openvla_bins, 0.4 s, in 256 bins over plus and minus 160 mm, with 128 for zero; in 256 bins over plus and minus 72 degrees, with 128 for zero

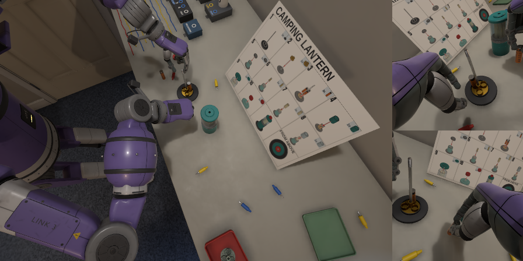R -45 -62 658, 4 12 99, 98 -21 -2, 1, tips 15 36 124, 16 59 125, 7 45 63, -10 43 56. L -63 -226 709, 6 51 86, -99 -11 13, 12, tips 15 -28 124, 15 -66 126, 7 -44 74, -10 -40 66. Base. Camera 681, -8 -32 -94

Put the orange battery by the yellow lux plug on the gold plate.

128 128 128 128 128 128 1 128 128 128 128 128 128 128 128 128 128 128 128 109 113 136 126 119 101 30 128 128 128 128 128 128 127 128 129 128 128 128 128 128 128
